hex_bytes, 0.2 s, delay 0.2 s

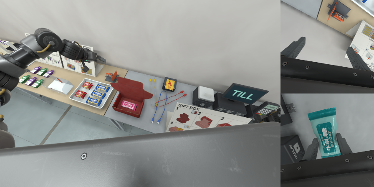R 807 716 140, 8 100 -3, -25 0 -97, 47. L -310 445 540, 15 79 59, -99 12 10, 110. Base. Camera 798, 0 86 52, 100 0 0

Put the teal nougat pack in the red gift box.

7C17D377080C7C1801929800800800800800800000800800800
